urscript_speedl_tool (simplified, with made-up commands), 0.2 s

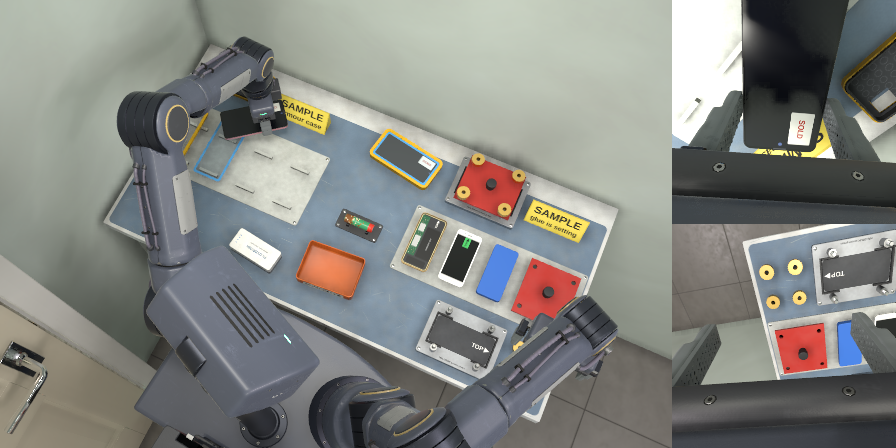R 337 1345 254, 0 100 0, -87 0 50, 110. L -183 1524 812, 0 100 0, -22 0 97, 68. Base. Camera 1603, -2 94 34, 100 2 0

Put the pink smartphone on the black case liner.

right: speedl(in_tool([0.000, 0.000, 0.000, 0.00, 0.00, 0.00]), a=5)
right: rq_move(0)
left: speedl(in_tool([0.080, 0.180, 0.005, 0.00, -0.01, 1.43]), a=5)
left: rq_move(106)
set_base([0.000, 0.000, 0.00])
